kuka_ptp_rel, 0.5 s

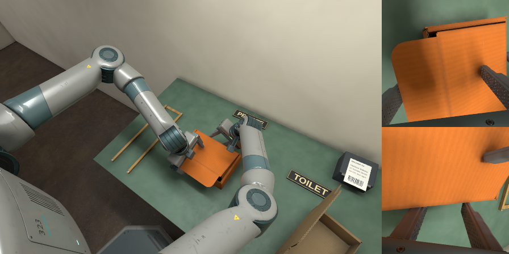R joints 69 12 -90 52 107 -59 20, 714 27 52, -8 53 -85, -13 84 53, 60. L joints 85 16 -114 109 61 -72 21, 555 28 92, 26 4 -96, 95 14 26, 128. Torso joints 814. Base. Camera 302 -337 946, 35 47 -81, 72 -69 -9

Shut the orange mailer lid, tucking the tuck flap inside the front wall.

R: PTP_REL {A1 -0.06, A2 -0.29, A3 0.10, A4 -0.72, A5 0.18, A6 -0.23, A7 -0.44}
R: GRIP(59.6)
L: PTP_REL {A1 0.90, A2 -0.40, A3 -0.96, A4 -0.34, A5 -4.31, A6 -0.85, A7 1.51}
L: GRIP(99.5)
